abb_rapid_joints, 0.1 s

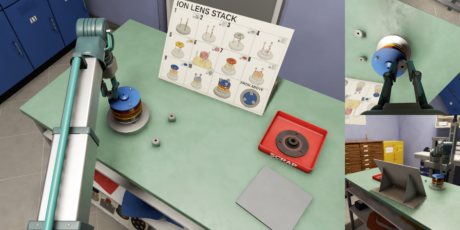R joints -33 102 164 164 0 -102 -168, 696 419 143, 0 0 -100, -36 93 0, 25. Torso joints 574. Camera 273 -124 845, 50 36 -78, 55 -83 -3
MoveAbsJ [-33.0,102.3,164.3,164.3,-0.2,-102.3,-168.0], vmax, fine, tool0;
g_MoveTo 25.4;
Set_torso [573.7];

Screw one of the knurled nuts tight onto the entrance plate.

MoveAbsJ [-33.0,102.2,164.4,164.4,-0.2,-102.3,-161.5], vmax, fine, tool0;
g_MoveTo 20.6;
